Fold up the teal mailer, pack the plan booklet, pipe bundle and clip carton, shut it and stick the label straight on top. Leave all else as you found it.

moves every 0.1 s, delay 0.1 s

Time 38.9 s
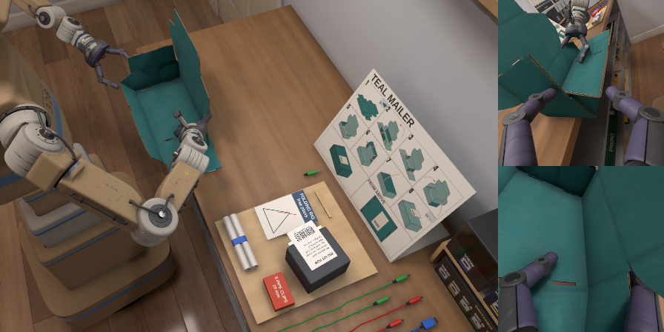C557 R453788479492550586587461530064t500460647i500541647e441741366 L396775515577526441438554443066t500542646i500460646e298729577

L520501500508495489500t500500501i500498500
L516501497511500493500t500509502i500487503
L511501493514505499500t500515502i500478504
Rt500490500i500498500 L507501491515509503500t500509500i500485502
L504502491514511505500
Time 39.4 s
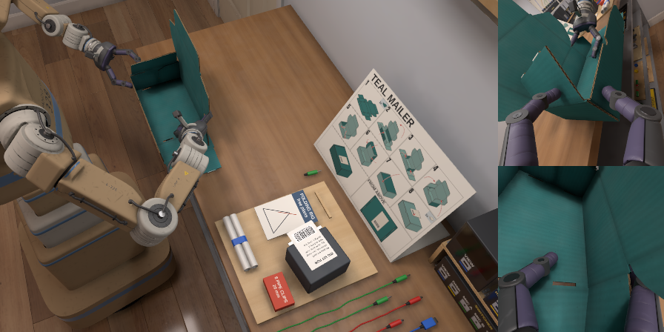C557 R453788479493550586587461530065t500460646i500541647e441741366 L404776515583522448449569449056t500537646i500465646e303733576

L503503492514513506500t500496500i500508500
L503504494514513507500t500491499i500515499
L503505495514513508500e527482505
L502506496513512509500
L501509498513512510500t500496500i500511499
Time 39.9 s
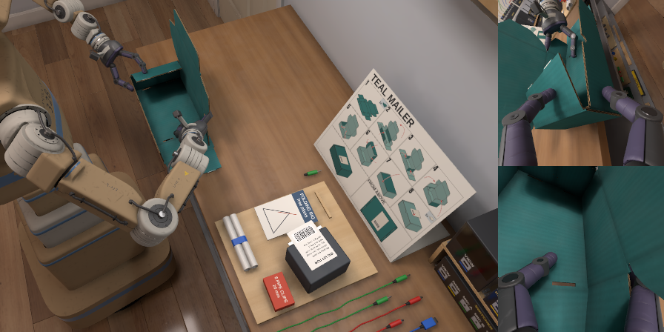C557 R453788479493549587587461529065t500459646i500541647e441742366 L406778512567545441435573481060t500536645i500459646e313726578

L499514502512511511500t500496500
L498514505510509511500t500496500i500509499
L498508504t500495499i500510499
Lt500495499i500511499
Lt500497500i500510499
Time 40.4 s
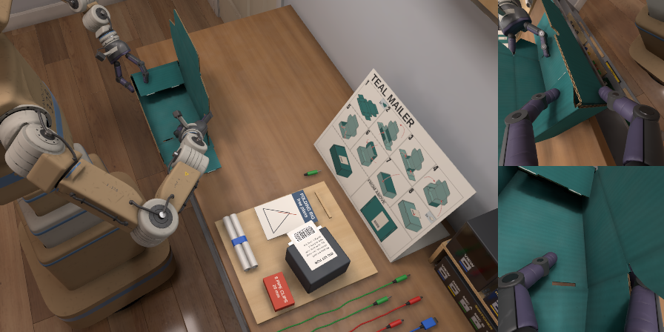C557 R453788479493549587587461529065t500459646i500541647e441742366 L406783512549563440423564504052t500532645i500464646e324720578

Rt500491501 Lt500499500i500508499
Li500506500
L500500501502500502500t500501500i500505500
L500499501507502506500i500504500
L499498502512504510500t500502500i500503500
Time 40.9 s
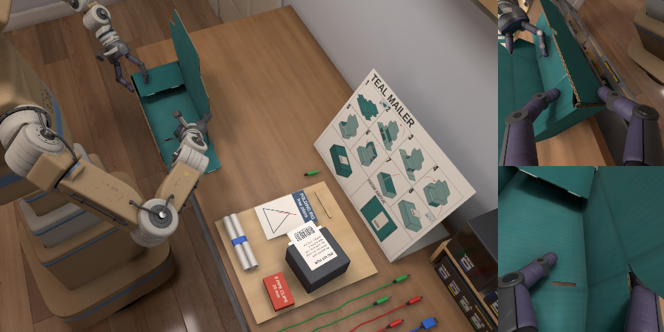C557 R453788479493549587587461529065t500459646i500541647e441742366 L406784513548565441422563505051t500531645i500464646e325720578

L499497502514504511500i500502500
L500496503514504511500
L500497503514506510500
L500497504514507509500
L500498504514509506500i500502500e529476485
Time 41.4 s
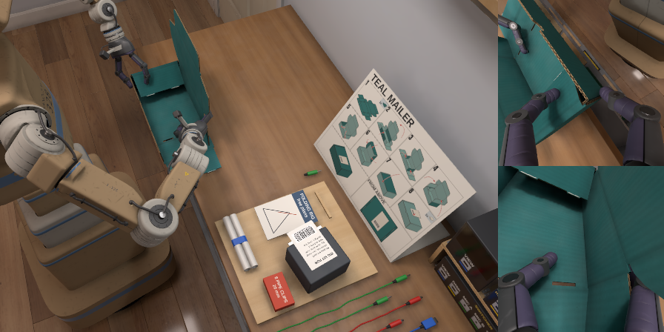C557 R453788479493549587587461529065t500459646i500541647e441742366 L406783514533581452415548522053t500534645i500464646e339710575

L501498505514512504500t500505500i500499500e528479484
Ri500498500 L502498505513513503500t500505501e523484484
Ri500498499 L503498505512514502500i500499501e522485484
L504499505510515502500
L504499504509515502500
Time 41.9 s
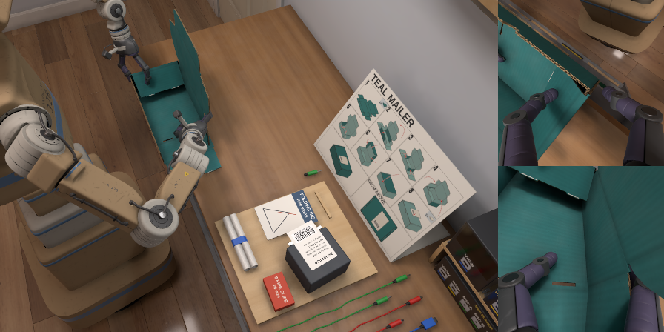C557 R453788479493549587587461529065t500459646i500541646e441742366 L407782517517594470420532552061t500538646i500460646e352700567

L504499504509515501500i500503500
L504500504509516501500i500504500
Ri500499501 L504502503509515502500
L504503502510514503500i500505500
L505505501511515503500
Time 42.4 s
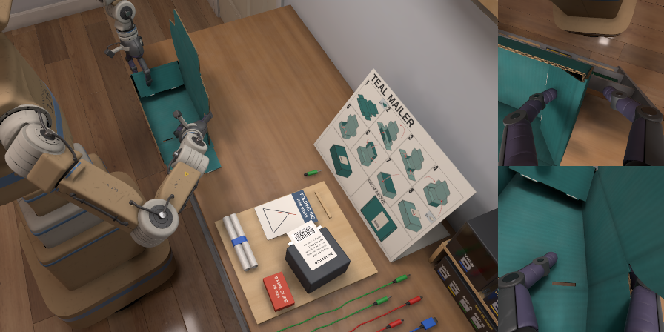C557 R453788479493549587587461529064t500460646i500540646e441742366 L409782519509598480436521574063t500539646i500459647e360695559

L504507500511515503500i500505500
L504508499511515502500
L503507499509513502500i500505500
L501504500506507501500
hold
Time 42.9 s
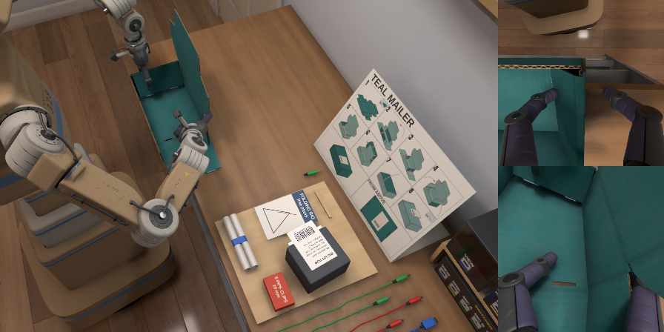C557 R453788479493549587587461529066t500459646i500541646e441742366 L412785519501600498460502592060t500539646i500462647e369693546

Ri500497501
L499500500500500500500
hold
Li500502500
Lt500486500i500499500
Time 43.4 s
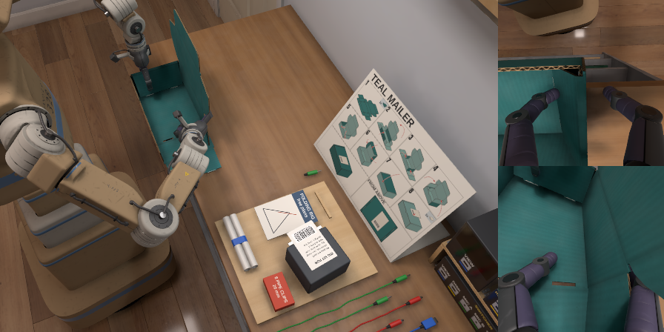C557 R453788479493549587587461529065t500459646i500541647e441742366 L412786519500600500462500592059t500539646i500463647e370693545

Lt500480501
Lt500480500i500519500
Lt500479498i500522500
Lt500484497
Ri500498500
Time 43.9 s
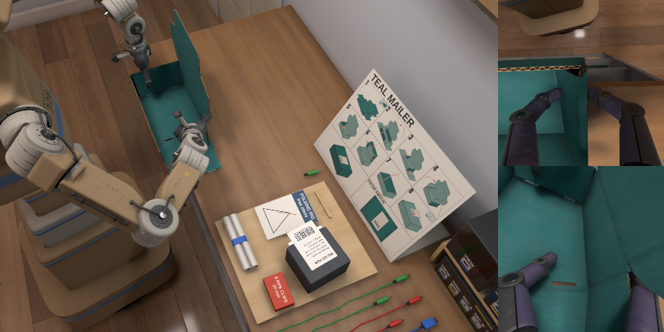C557 R453788479493549587587461529065t500459646i500541647e441742366 L412786519500600500462500592028t500515646i500470648e370693545

Lt500485495
Lt500480492
Lt500475489
L500499499t500473485
Ri500498499 Lt500473483
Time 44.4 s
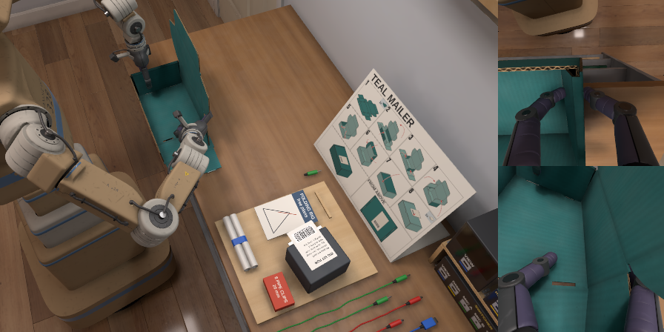C557 R453788479493549587587461529065t500459646i500541647e441742366 L412786520500600500461500592020t500509647i500472649e370693545

Lt500474482
hold
Lt500497498i500516495
L501498496495500498500t500485492i500535486
Ri500499501 L500498498491500496500t500473483i500549474
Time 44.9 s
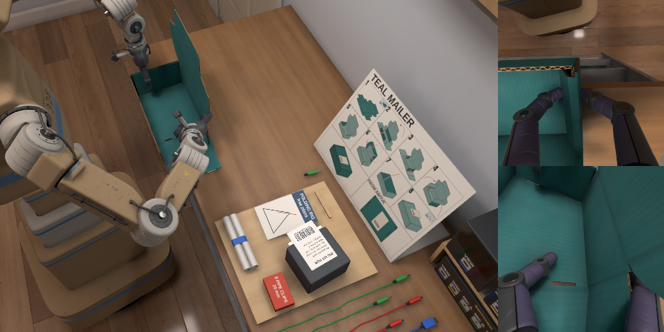C557 R453788479493549587587461530064t500460646i500540646e441742366 L411786520500600500461500592020t500506645i500470649e370693546

L499498500489501495500t500465476i500549472
Ri500499501 L499498500489501495500i500545474
Li500541476
Lt500472480i500532481
Li500533481
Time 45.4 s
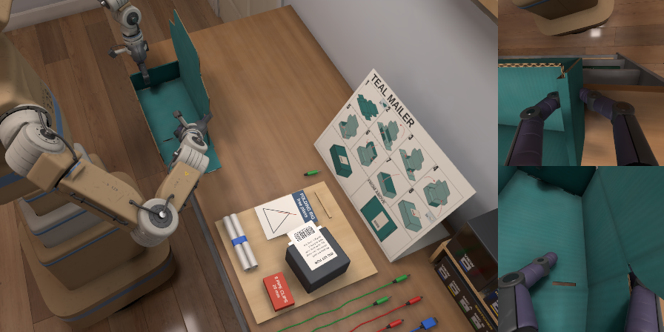C557 R453788479493549587587461530065t500460646i500541647e441741366 L411786521506599485462516591002t500504644i500485644e363695556

hold
Lt500471479
hold
Rt500491500 L502497496501500500500t500484491i500518492
L502496495505500502500t500501500i500501500
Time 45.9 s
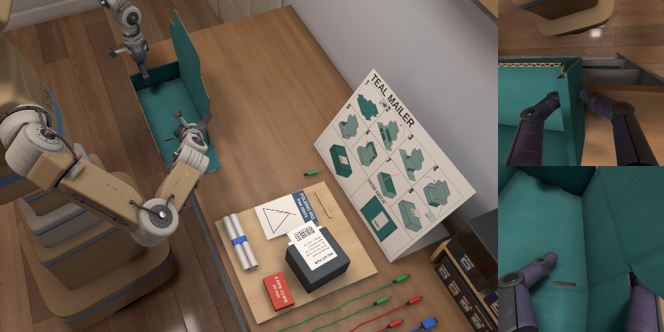C557 R453788479493549587587461530065t500460646i500541647e441741366 L411786521506599485462516591003t500504644i500485645e363695556

L502495495509500503500t500502500i500498500
L502495495511500504500t500502500i500497500
L503489497508500503500t500499499e513487475
L504477499504500502500i500501500
L504467501t500497498i500504500
